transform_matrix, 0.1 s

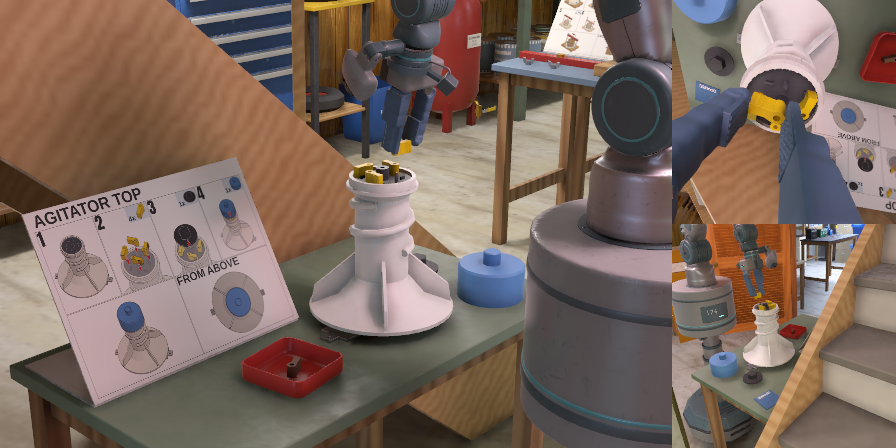R 478 109 317, 23 5 -97, -21 98 0, 33. Base. Camera -925 1052 778, 81 -48 -34, -51 -86 0
matrix: -0.949 -0.212 0.233 0.478 -0.207 0.977 0.049 0.109 -0.238 -0.002 -0.971 0.317; gripper: 0.033
base: 0.000 0.000 0.000

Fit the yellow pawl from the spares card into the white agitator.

matrix: -0.949 -0.221 0.224 0.473 -0.214 0.975 0.054 0.112 -0.231 0.004 -0.973 0.294; gripper: 0.027
